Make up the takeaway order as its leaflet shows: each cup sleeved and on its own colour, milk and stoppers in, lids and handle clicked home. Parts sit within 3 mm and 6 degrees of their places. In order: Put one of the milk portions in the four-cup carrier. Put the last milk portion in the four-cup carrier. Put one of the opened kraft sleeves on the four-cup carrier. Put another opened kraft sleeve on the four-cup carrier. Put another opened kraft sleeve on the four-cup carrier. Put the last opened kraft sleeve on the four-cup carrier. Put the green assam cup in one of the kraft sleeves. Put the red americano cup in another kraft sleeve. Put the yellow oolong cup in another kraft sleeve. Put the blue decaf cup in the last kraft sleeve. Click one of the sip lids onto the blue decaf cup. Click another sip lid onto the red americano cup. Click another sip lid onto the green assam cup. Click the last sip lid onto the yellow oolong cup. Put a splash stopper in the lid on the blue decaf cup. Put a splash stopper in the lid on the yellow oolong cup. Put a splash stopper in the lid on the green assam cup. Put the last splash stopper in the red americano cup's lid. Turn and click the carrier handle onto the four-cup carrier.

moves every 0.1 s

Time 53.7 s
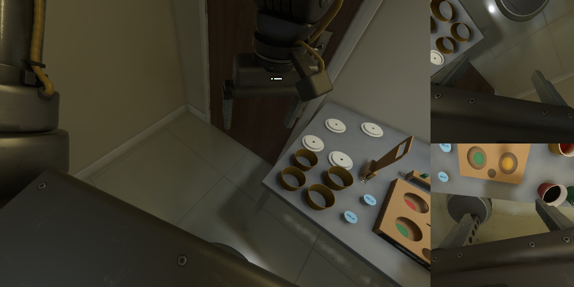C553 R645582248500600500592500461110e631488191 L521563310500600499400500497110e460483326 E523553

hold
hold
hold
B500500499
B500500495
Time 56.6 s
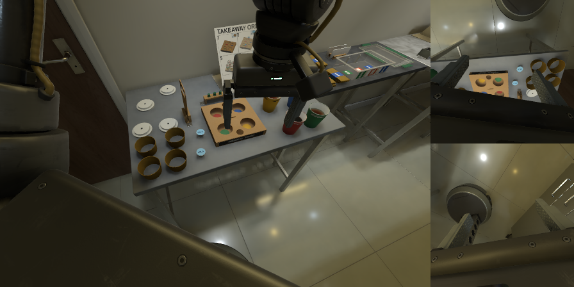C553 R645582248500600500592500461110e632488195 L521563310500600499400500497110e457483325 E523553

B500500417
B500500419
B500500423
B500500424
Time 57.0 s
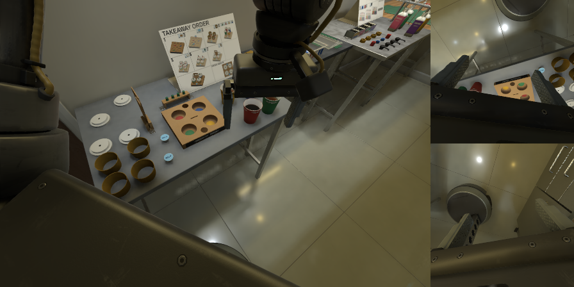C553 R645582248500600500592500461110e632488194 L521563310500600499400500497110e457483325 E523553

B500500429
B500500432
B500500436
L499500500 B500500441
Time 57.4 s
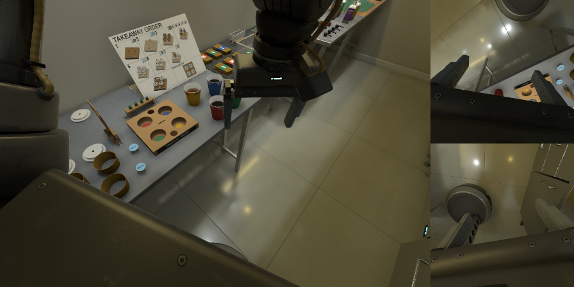C553 R645582248500600500592500461110e632488193 L521563310500600500400500497110e458483325 E523553

B500500446
B500500450
R499500501 B500500455
B500500461
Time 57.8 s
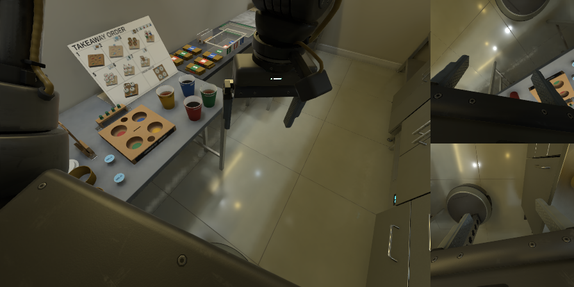C553 R645582248500600500592500461110e632489192 L521563310500600500400500497110e458483326 E523553

B500500467
B500500472
R499499501 B500500478
B500500484
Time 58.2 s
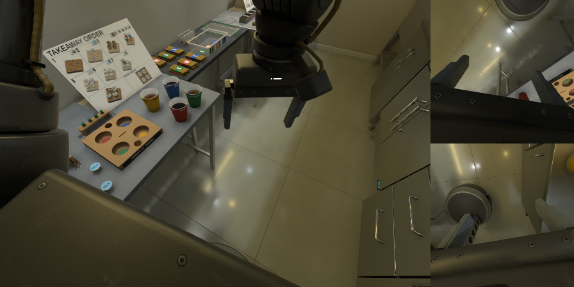C553 R645582248500600500592500461110e631488191 L521563310500600500400500497110e459483326 E523553

L498500501 B500500491
R500500501 B501500496
B507500500
B517500501
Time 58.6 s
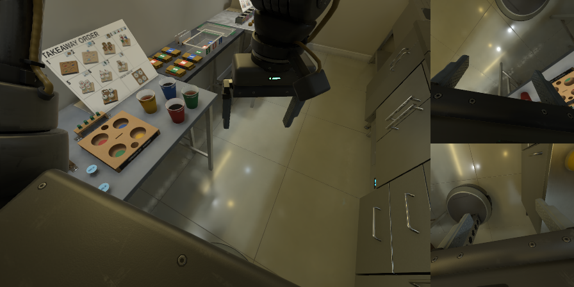C552 R645581249500600501592500461110e631489191 L521563311500600500400500497110e460483327 E523553

B529500501
L502501504 B541500500
B550500500
B557500501
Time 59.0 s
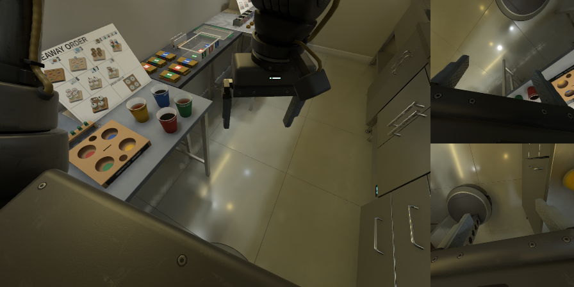C553 R645582248500600500592500461110e630488188 L521563310500600500400500497110e458483324 E523553

B562500501
B565500501
B566500500
B565500500
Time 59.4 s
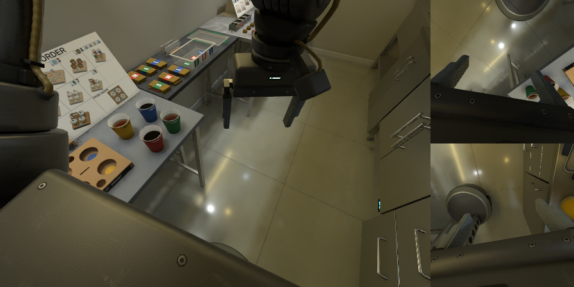C553 R645582248500600500592500461110e630488188 L521563310500600500400500497110e458483323 E523553

B561500500
B554500501
B547500501
B537500500
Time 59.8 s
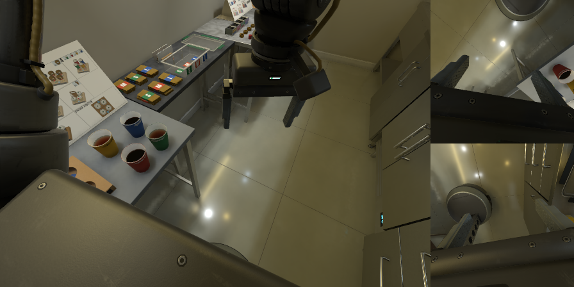C553 R645582248500600500592500461110e630488188 L521563310500600499400500497110e459483324 E523553

B526500500
B514500500
B504500502
B500500507
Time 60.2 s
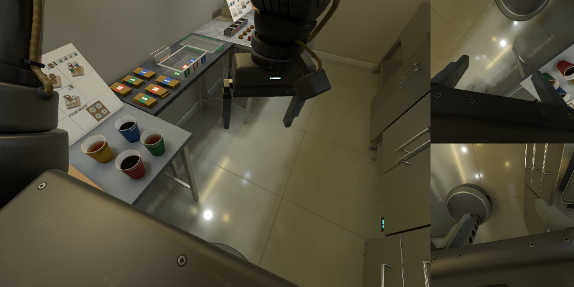C553 R645582248500600500592500461110e631488190 L521563310500600499400500497110e460483326 E523553

B499500515
B499500524
B500500532
R499500503 B500500539
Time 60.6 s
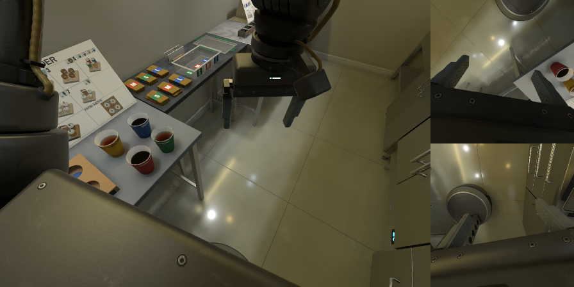C553 R645582248500600500592500461110e631488189 L521563310500600500400500497110e461483327 E523553

B500500546
L498500499 B500500553
B500500559
L499500501500499500500 B500500565
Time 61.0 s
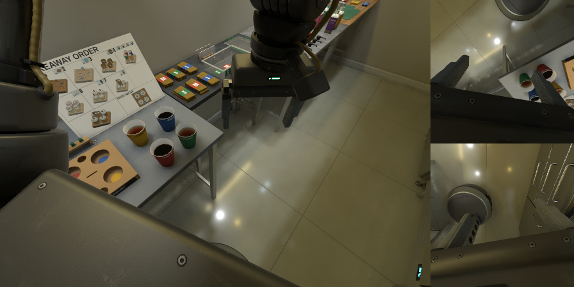C553 R645582249500600500592500461110e631488188 L521563310500600500400500497110e462483327 E523553

B500500571
B500500575
R499499501 B500500578
B500500580
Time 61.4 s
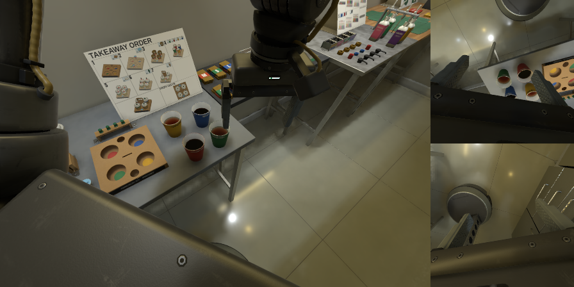C553 R645582249500600500592500461110e630488187 L521563311500600500400500496110e463483327 E523553

B500500582
B500500583
B500500583
B500500584
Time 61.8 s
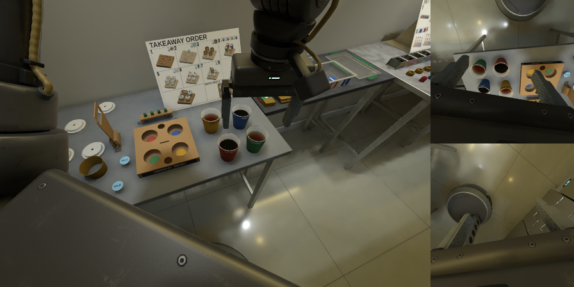C553 R645582249500600500592500461110e630488187 L521563310500600500400500497110e463483327 E523553

B500500582
B500500580
B500500577
B500500573
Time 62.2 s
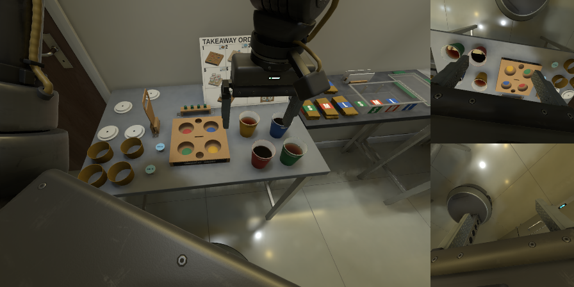C553 R645582249500600500592500461110e630488188 L521563310500600499400500497110e462483327 E523553

B500500568
R500500499 B500500564
B500500557
B500500551
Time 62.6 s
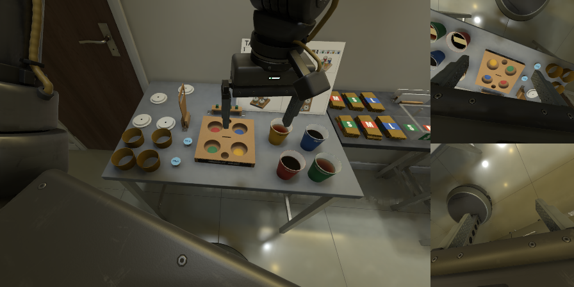C553 R645582249500600500592500461110e631488189 L521563310500600499400500497110e461483327 E523553

R500500499 B500500544
B500500538
R500500499 B500500530
R500500499 B500500521
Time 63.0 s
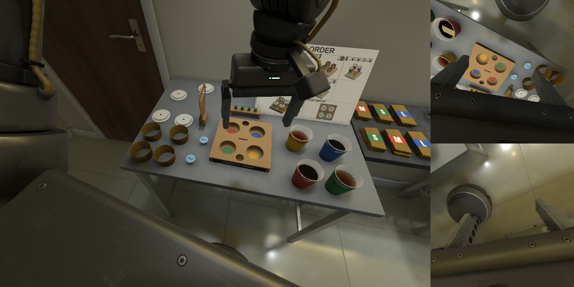C553 R645582249500600500592500461110e631488190 L521563310500600500400500497110e460483327 E523553

L501500499 B500500513
R500500498 L501500499500501500500
hold
hold
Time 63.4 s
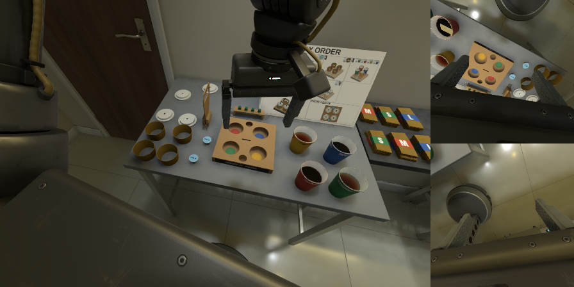C553 R645582248500600500592500461110e631488191 L521563310500600500400500498110e460483326 E523553

hold
hold
L496507507500496500500
L491514514500492500500
L487522523500487500500
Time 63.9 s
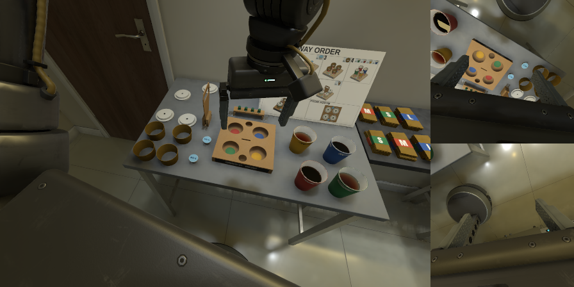C553 R645582248500600500592500461110e631488191 L519566313500600499400500492110e458485329 E523553

L483528529500484500500
L481532532500482500500
L481532532500481500500
L481532532500481500500
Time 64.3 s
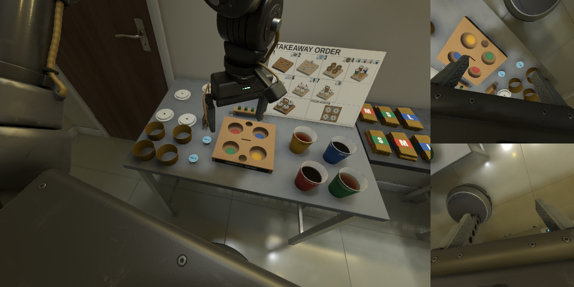C553 R645582248500600500592500461110e631488191 L512579326500600499406500466110e452495338 E523553

L481532532500481500500
L481532532501481500500
L481533533501481500500
L481532533500481500500e484522512
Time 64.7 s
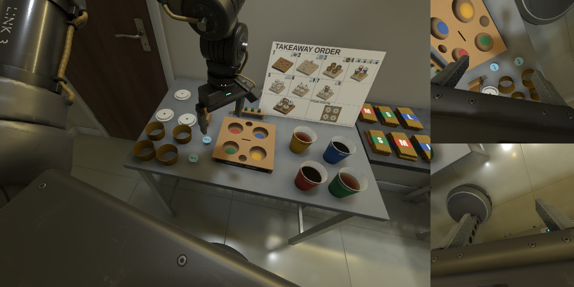C553 R645582248500600500592500461110e631488191 L504593340500600499419500442110e445506345 E523553

L480532533500481500500
L481532532501482500500
L482534532501482500500
L484539528500484500500
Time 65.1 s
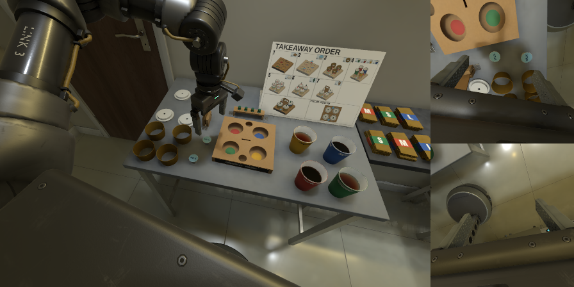C553 R645582248500600500592500461110e631488191 L496607354500600499438500422110e438516350 E523553

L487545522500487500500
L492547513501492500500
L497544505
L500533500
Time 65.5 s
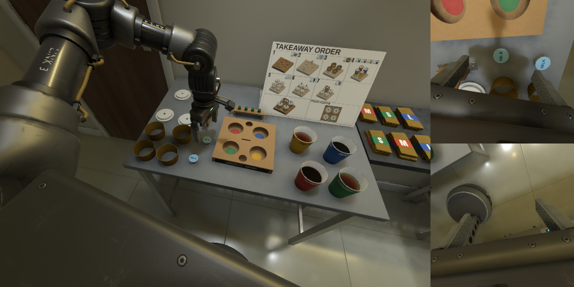C553 R645582248500600500592500461110e631488191 L492626360500600499449499414110e438530354 E523553

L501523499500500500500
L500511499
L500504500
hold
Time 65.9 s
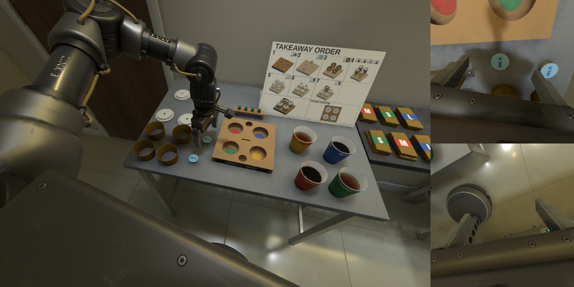C553 R645582248500600500592500461110e631488191 L492633360500600499449499414110e439535355 E523553

hold
hold
L500488500
L500476500e498480496
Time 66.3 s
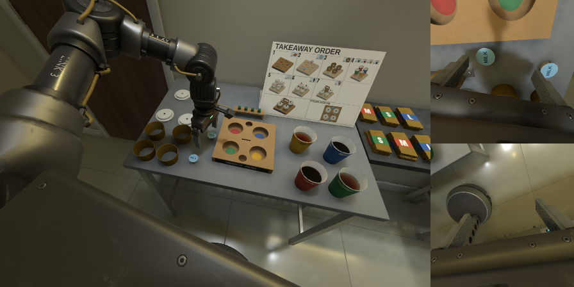C553 R645582248500600500592500461110e631488191 L492631360500600499449499414110e438533355 E523553

L501464501501499500500
L503461503501497500500
L507477510500492500500
L510502515500488501500
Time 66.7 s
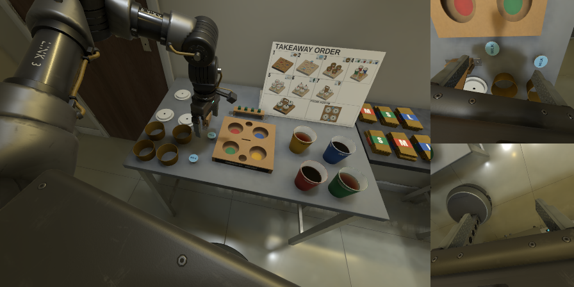C553 R645582248500600500592500461110e631488191 L494617363500600501454501411110e438524353 E523553

L508524512500491501500
L504535506
L500532501
L499522500500500499500
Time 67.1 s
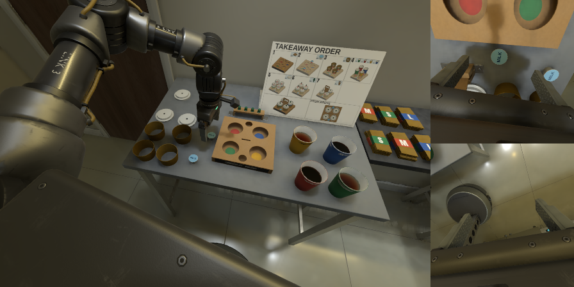C553 R645582248500600500592500461110e631488191 L496629365499600500461500408110e443532355 E523553

L499511500
hold
hold
hold
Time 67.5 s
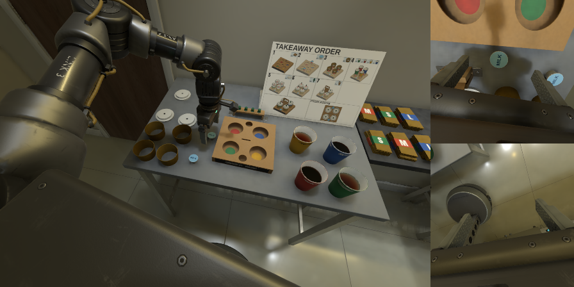C553 R645582248500600500592500461110e631488191 L496632366500600500461500408110e442535355 E523553

L502510502500500500460
L504520505500500500460
L503519504500500500460
L501511502500500500460
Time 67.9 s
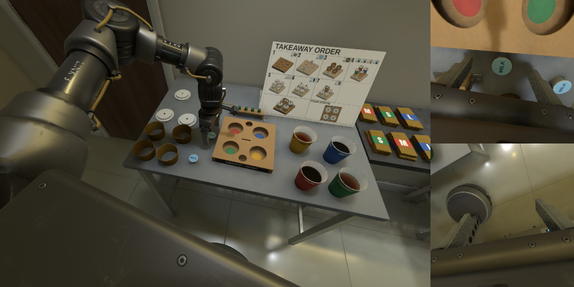C553 R645582248500600500592500461110e631488191 L497638367500600500461500408092e445539356 E523553

L500504500500500500464
hold
hold
hold
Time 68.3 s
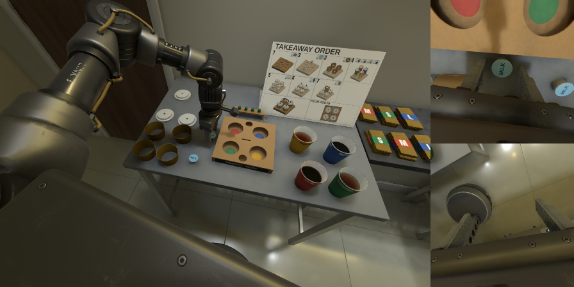C553 R645582248500600500592500461110e631488191 L497639367500600500461500408056e445540356 E523553

hold
hold
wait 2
L500500500500500500475
hold
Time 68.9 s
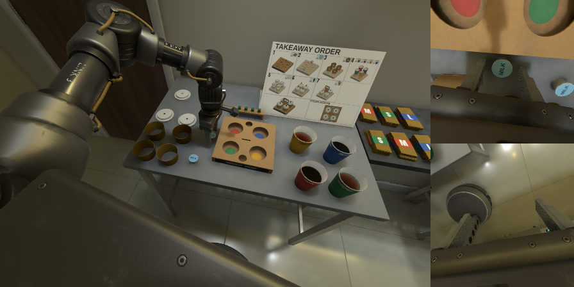C553 R645582248500600500592500461110e631488191 L497639367500600500461500408052e445540356 E523553

hold
hold
L500498500
L500490500
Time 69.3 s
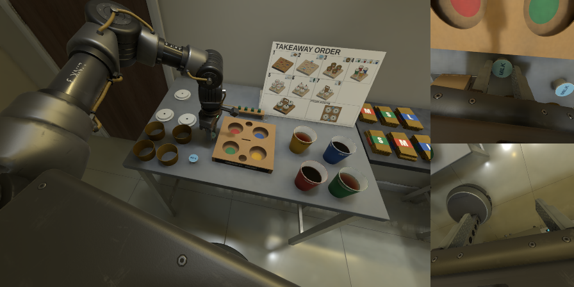C553 R645582248500600500592500461110e631488191 L497639367500600500461500408034e445539356 E523553

L500479500
L500467500
L501459500
L505454501500498500500e501468493
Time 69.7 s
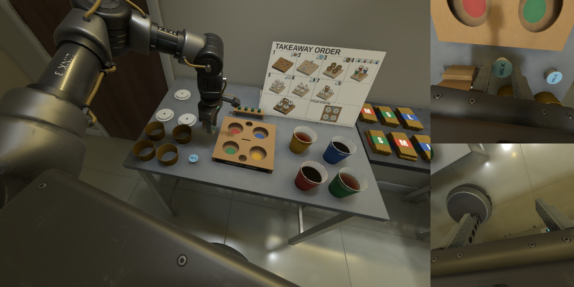C553 R645582248500600500592500461110e631488191 L497626367500600500461500408034e443531355 E523553

L511457504500496500500
L525473509500493501500
L538491513500490500500
L544505515500488500500
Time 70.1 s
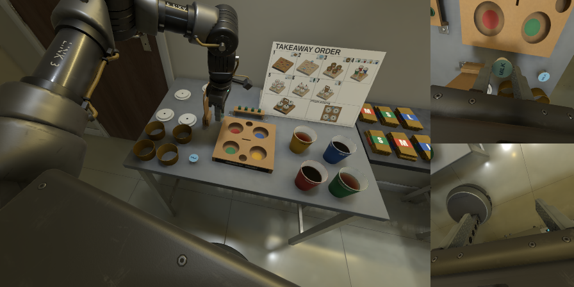C553 R645581248500600500592500461110e631488191 L507614371500600500470500404034e453524353 E523553

L545512516500488500500
L544515516501488500500
L543515515501488500500
L539515514501489499500
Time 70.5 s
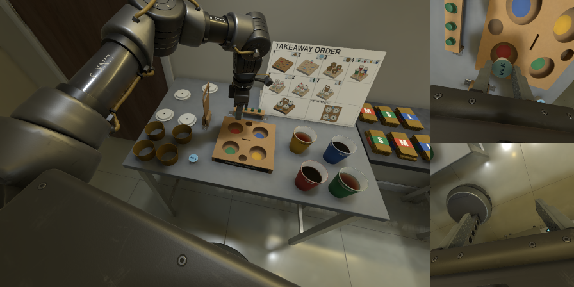C553 R645581248500600500592500461110e631488191 L526619377500600499488499401034e475531349 E523553

L534517512501491499500
L524516509501493500500
L515512506501496500500
L507506504
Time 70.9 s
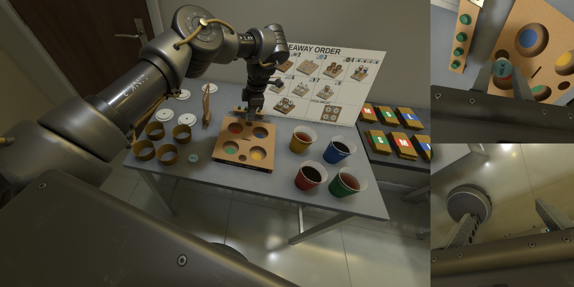C553 R645582248500600500592500461110e631488191 L537626381500600500499500400034e490540343 E523553

L502502502
hold
hold
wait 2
L499500500
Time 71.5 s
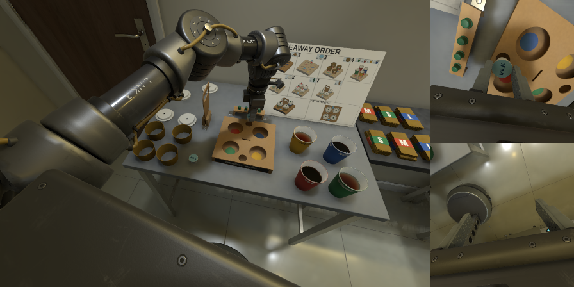C553 R645582248500600500592500461110e631488191 L538626381500600500499500400034e491541342 E523553

hold
L499500500
hold
hold
hold
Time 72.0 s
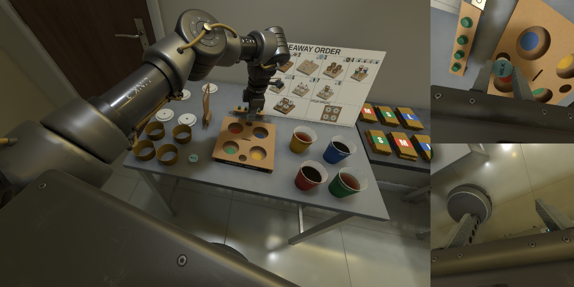C553 R645581248500600500592500461110e631488191 L538626381500600500499500400034e491541342 E523553

L499507499
L499515499
L499519499
L500518499
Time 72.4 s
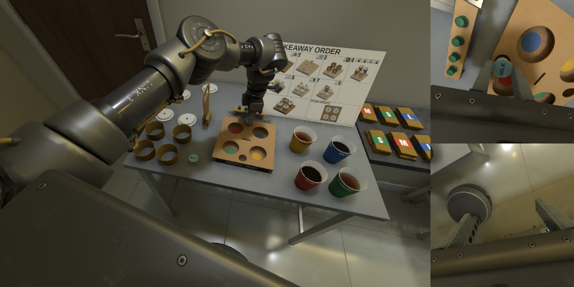C553 R645581248500600500592500461110e631488191 L537631381500600500499500400034e491544343 E523553

L500514500
L500509500
hold
hold
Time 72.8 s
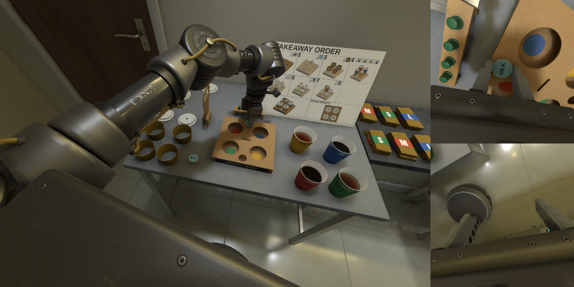C553 R645581248500600500592500461110e631488191 L537635381500600500499500400034e491547343 E523553

L500500500
hold
L500500500500499500522
hold
hold
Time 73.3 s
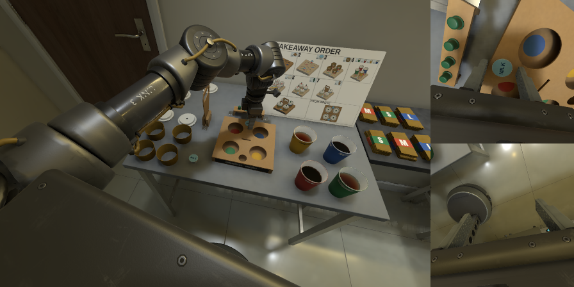C553 R645581248500600500592500461110e631488191 L537635381500600500500500400056e491547343 E523553

hold
L499498499
L495490497
L490481493
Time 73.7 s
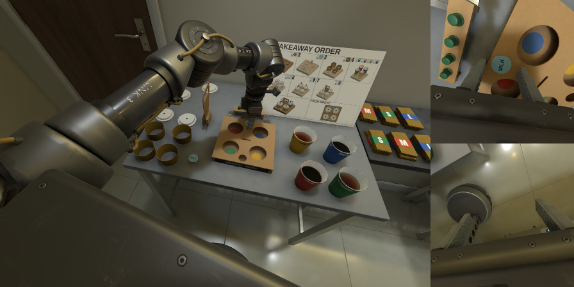C553 R645582248500600500592500461110e631488191 L536633380500600501500501400056e489545343 E523553

L478480484
L467484475
L460488471
L457492469
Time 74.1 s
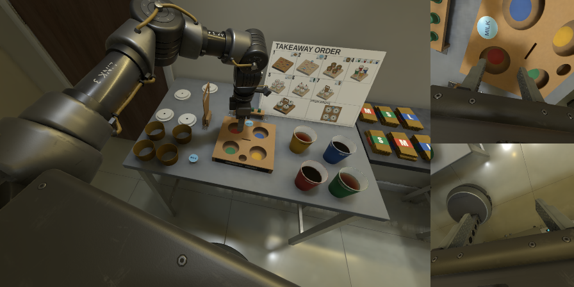C553 R645581248500600500592500461110e631488191 L522627370500600501500501400056e470537351 E523553

L456496467
L456498466e454487506
L456500466e460484502
L454501466e460490501
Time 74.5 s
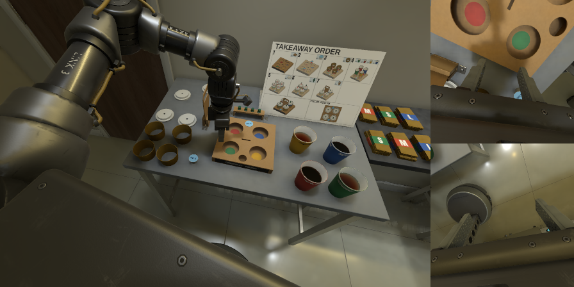C553 R645582248500600500592500461110e631488191 L504626356500600501500501400056e450532354 E523553

L455504467e460500501
L457506468e463503500
L460509470e468505499
L465511474e473508499
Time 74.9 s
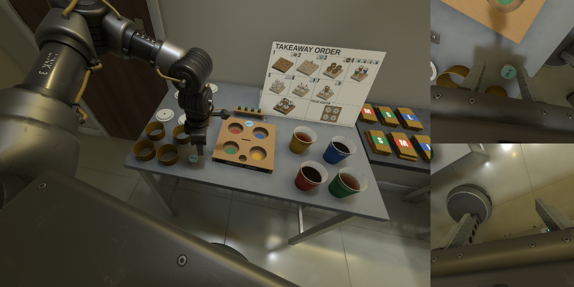C553 R645582248500600500592500461110e631488191 L486629343501600501500501400056e434532354 E523553

L474512480e482508499
L483510487
L492506494
hold
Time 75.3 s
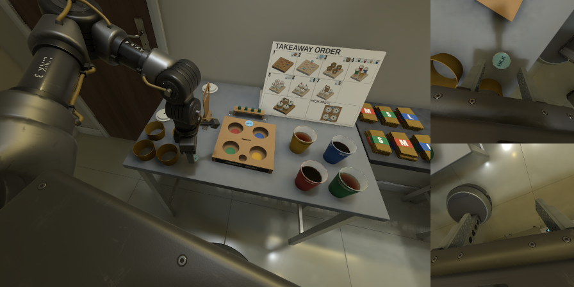C553 R645581248500600500592500461110e631488191 L480632338500600501500501400056e428535354 E523553

hold
hold
hold
L500511501
L500521501
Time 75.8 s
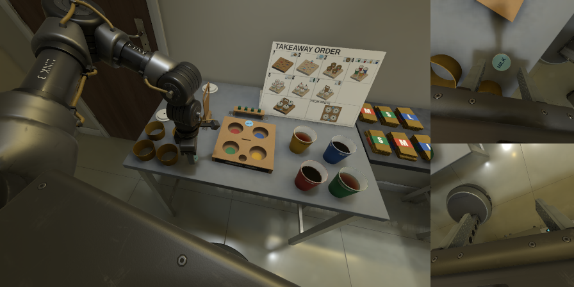C553 R645581248500600500592500461110e631488191 L480635339500600500500500400056e429536355 E523553

L499519501
L499511501
L500504500500500500500
hold
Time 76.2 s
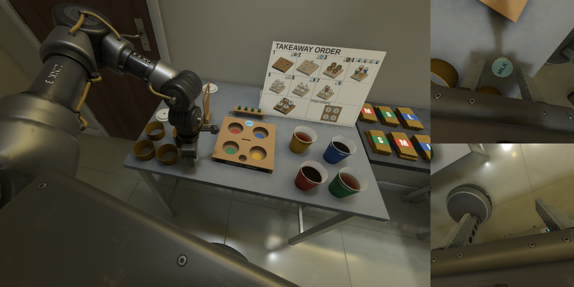C553 R645581248500600500592500461110e631488191 L480639339500600500500500400056e429541355 E523553

hold
hold
L500500500500500500475
hold
hold
